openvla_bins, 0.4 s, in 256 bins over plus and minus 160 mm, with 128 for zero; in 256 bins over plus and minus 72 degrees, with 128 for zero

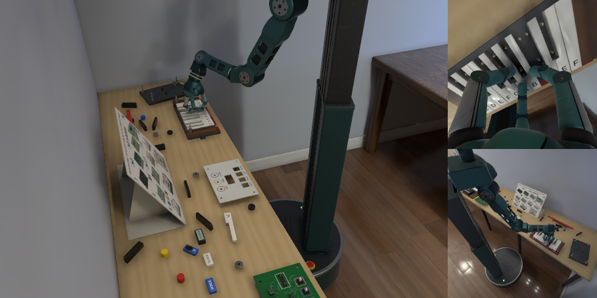R -139 -193 1846, 0 75 66, 68 -49 55, 29, tips 0 -23 152, 20 11 152, -20 11 152. Base. Camera 954, -3 -82 -58

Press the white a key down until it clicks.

128 133 131 128 128 128 53 128 128 128 128 128 128 128 128 128 128 128 128
